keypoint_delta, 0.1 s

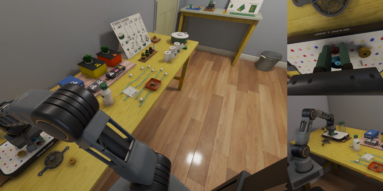R -460 532 266, 0 100 1, -50 1 -87, 21. Base. Camera 588, 0 69 72, 100 0 0

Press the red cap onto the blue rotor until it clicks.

R500502500500500500500500500 B500500500
